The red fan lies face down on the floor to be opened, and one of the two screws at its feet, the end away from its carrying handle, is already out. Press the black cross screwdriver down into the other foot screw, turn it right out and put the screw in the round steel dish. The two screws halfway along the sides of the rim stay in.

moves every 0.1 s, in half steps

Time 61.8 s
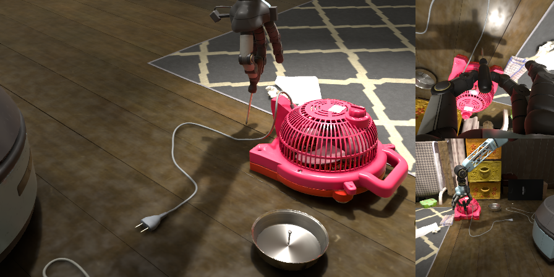C532 R531626529515598491541502591019t500476675i530594676m500519677r470594676e475493451

R502490500502530499500
R504480501505560497500
R504480499505584497500e497480528
R504488499504594499500e496490534
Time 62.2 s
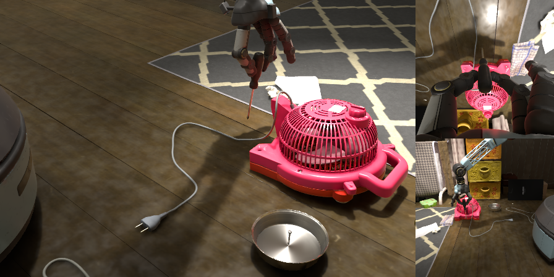C532 R532623529512598487578499563019t500476675i530594676m500519677r470594676e475490453

R504494499504598499500e495502528
R503500495504600499500
R503498497505600497500
R501498496505600497500
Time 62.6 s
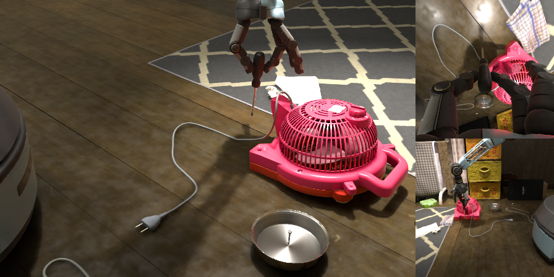C532 R533623528503599485600496495019t500476675i530594676m500519677r470594676e474492458

R501498494505600497500
R501500494505600497500
R501500494505598497500
R499498496505594497500
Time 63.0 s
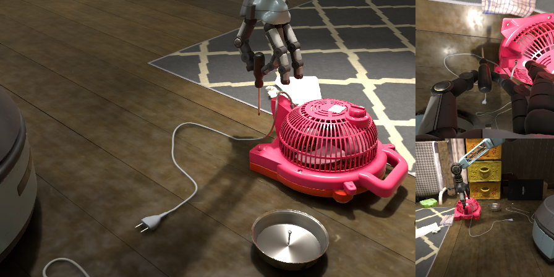C532 R533623527496599489577496436019t500476675i530594676m500519677r470594676e474493457

R499498496505592497500e502486490
R499498496505590497500
R499498496505590497500
R497500497504588499500
